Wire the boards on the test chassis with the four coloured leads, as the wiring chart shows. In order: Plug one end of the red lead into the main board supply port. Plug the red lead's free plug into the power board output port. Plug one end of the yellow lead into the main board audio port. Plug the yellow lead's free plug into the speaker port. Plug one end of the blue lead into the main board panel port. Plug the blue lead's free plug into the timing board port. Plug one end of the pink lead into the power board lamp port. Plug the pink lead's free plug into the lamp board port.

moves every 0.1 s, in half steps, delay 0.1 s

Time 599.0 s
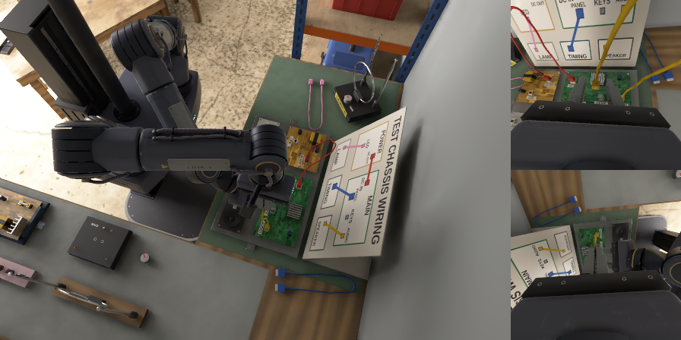C564 R498689317498600493405500531002e420626321 L505724336577563493473522406030e428639394

hold
hold
hold
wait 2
R498518512 L476504511493502503500
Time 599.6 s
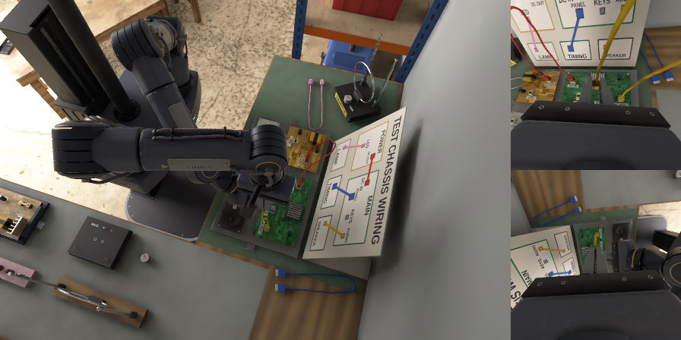C564 R498689317498600493405500531002e420626321 L505724336577563493473522406013e428639394

R499542522 L449512517489502504500e460486510
R499566532 L422522525485504508500e435484513
R498580538 L407536529480504509500
R500586540 L409550529478504511500
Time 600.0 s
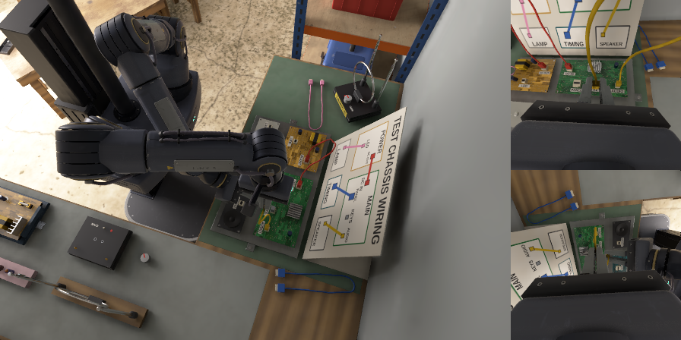C564 R498699322498600493405500531002e421626321 L493727340574565485470513405013e420636396

R500584540 L422562525480502509500
R501570533 L454562513489502506500
R500552526 L481556505
R500532516 L498540500498500502500
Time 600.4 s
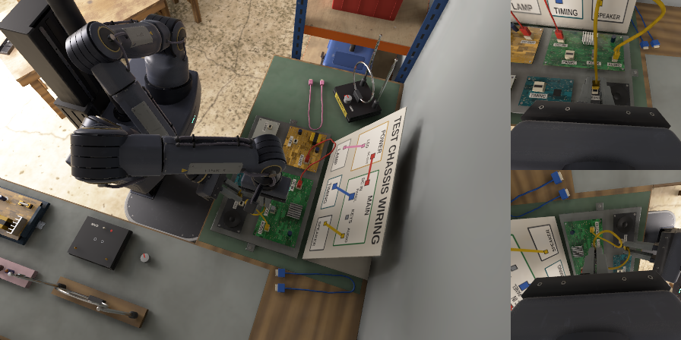C564 R498716329498600493405500531002e426629320 L480740343571567477468500405013e403641395

R499518510 L502524498
R499508508 L500512500
hold
L499498504
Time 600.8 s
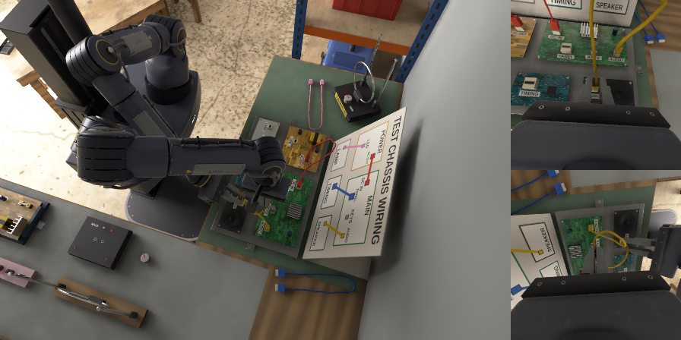C564 R498720331498600493405500531002e428631320 L480745343570567476468499405013e400646391

hold
hold
L500498502
Le518490501
Le528486502
